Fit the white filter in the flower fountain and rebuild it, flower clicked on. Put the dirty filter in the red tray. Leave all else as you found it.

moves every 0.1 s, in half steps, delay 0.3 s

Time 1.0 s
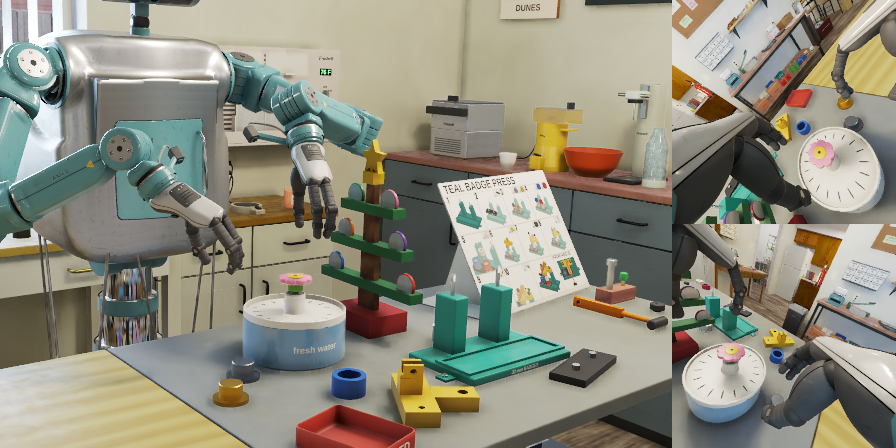C511 R460577580530591529578494438051t515514624i521580626m504581625e358563586 L491567602500600501458500591070t515494625i521410626m504408625e511533692

R553532507514494482500t500496500 L500532496
R526536502506496489500 L500516500
R506530501
R500516500
hold
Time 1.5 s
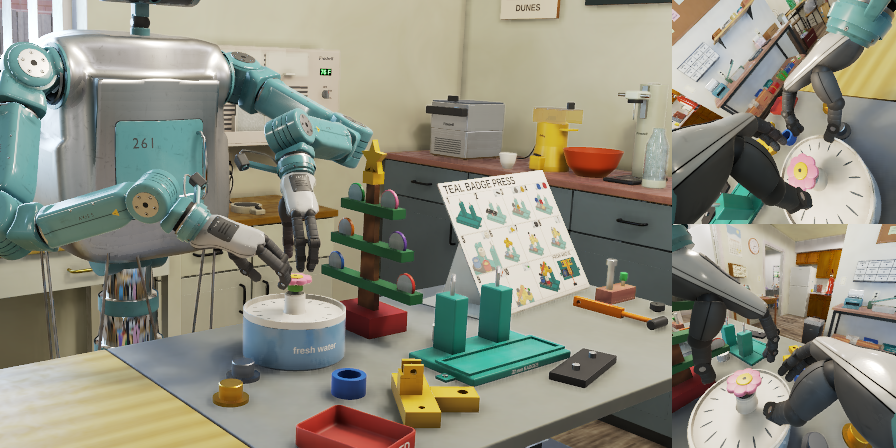C511 R478584583544577547581489442044t515517624i521576625m504577625e368568592 L487578594500600500466500594075t515499625i521409625m504408625e506537685

hold
L502500501
hold
hold
R501502503 L500502500t500501500m500501500
R507516513 L500516500t500497500i500505500m500505500
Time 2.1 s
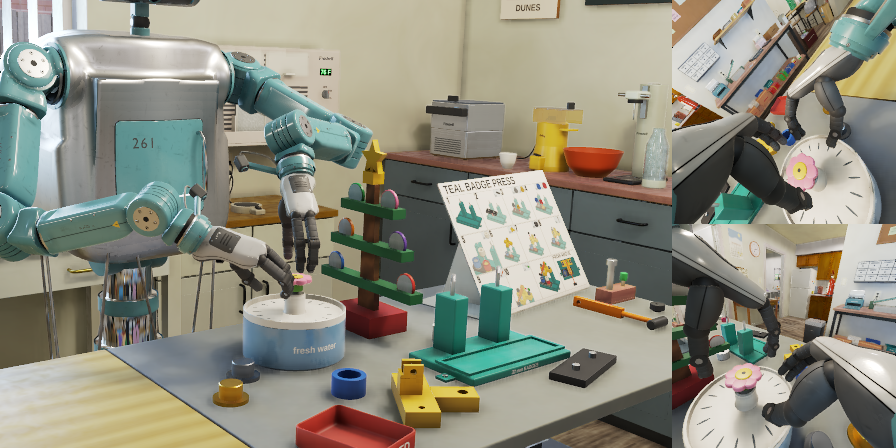C511 R478587582545576547581487443046t515516624i521577625m504577625e368569593 L487578594500600500466500594075t515499625i521409625m504408625e506537685

R512532520502500501500 L497532501
R514538521 L497536501i500505500m500505500
R511534517 L498530499t500497500i500505500m500505500
R506526510 L500516500t500497500i500505500m500505500
R502524505 Lt500497500i500505500m500505500
R499522502 L500500500t500497500i500505500m500505500
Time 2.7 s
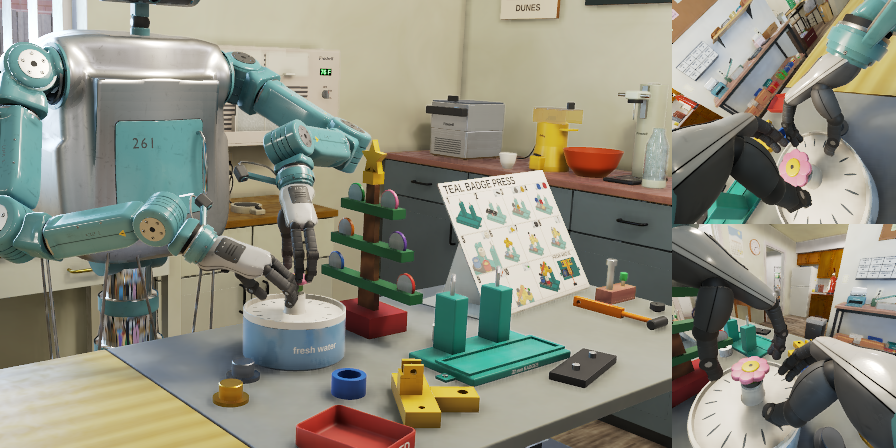C511 R480592586545576547581488443046t515516624i521577625m504577625e369571596 L486583595500600500466500594068t515496625i521413625m504413625e505540686

R500520500 Lt500497500i500505500m500505500
Lt500497500i500505500m500505500
R499516502t497500501m499501501 Lt500496500i500501500m500502500
R499516502 Lm500500499
Rt495500500 Lt500496500i500499500m500499500
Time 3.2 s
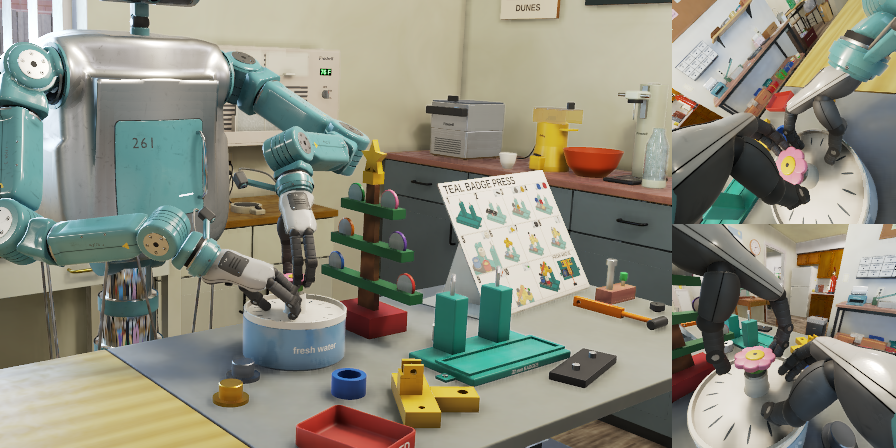C511 R481597587545576547581488442045t518516624i521577625m505577625e370572598 L486585595500600500466500594057t515493625i521420625m504420625e505541686

Rt495500500m499502501 Lt500496500
R499516502499502502500t494500500 Lt500496500
Lt500495500
Rt493500500 Lt500494499i500504499m500503499
Rm498502501 Lt501479496i500515498m500508498
Rt492499499 Lt503465491i499524495m500513497
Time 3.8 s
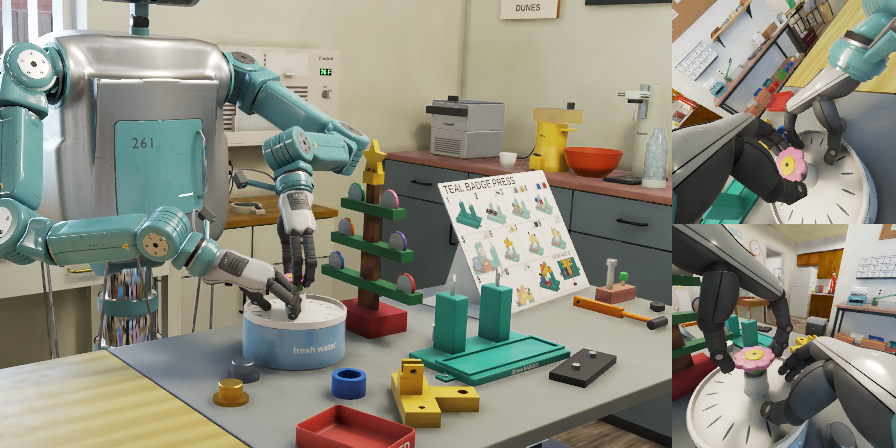C511 R481597587546575547581487442045t518516624i521577625m505577625e370572598 L486585595500600500466500594052t515487625i521420626m504420626e504541686

Lt504461488i499526494m500514497
Rm499503501 L504500497t504460487i499527493m500516496
Rt492500500 Li499527493
Lm501515496
Rt491500500 L504502497
Rt491499500
hold
Rt490497499i500502500m500505501 L504498497
Rt490496499 L504492497
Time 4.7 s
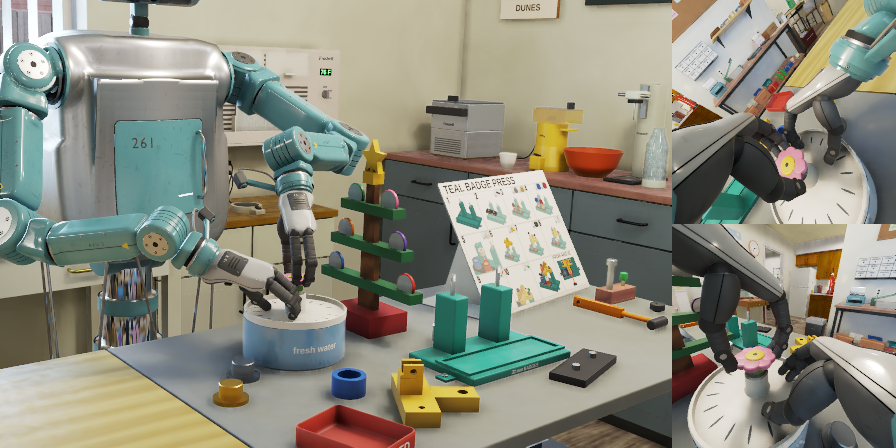C511 R481597587546575547580487442045t516517624i521577625m504577625e370572598 L486585595500600500466500594046t515484625i522423625m504423625e505541686

Rm500505501 L504484497
Rt490496499 L504476497
Rt489496500 L504470497498500499500
L501480498
Rt489495499m500501500 L501486512500498500500e510488507
Rt489495499m500499500 L500492534500496500500
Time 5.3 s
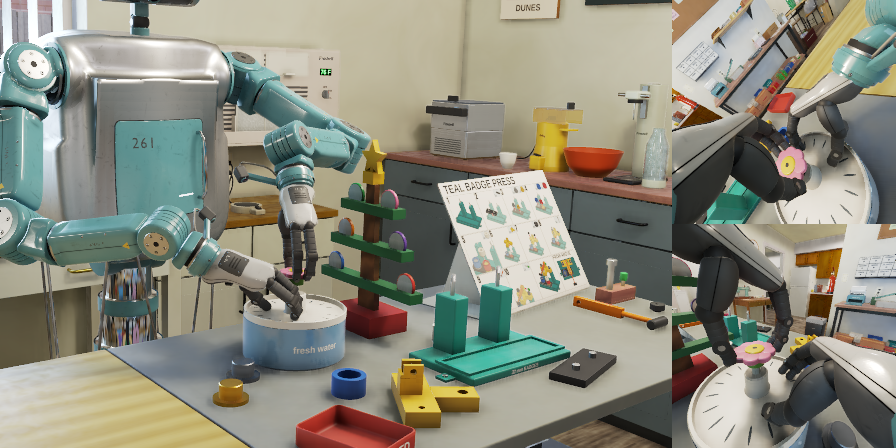C511 R481597587546575547580488442048t516516624i521579625m504581626e370572598 L487582595500600500466500594046t516484625i522423625m504423625e505540686

R497506501 L502498564500490500500
R497482501t489495499m500498500 L501500589502486501500
R499454502496498503500 L502498605502484501500
R503428504495498502500t498498500m500498499 L501498611500484500500
R504428505490498506500t507502501 L502502609500484500500
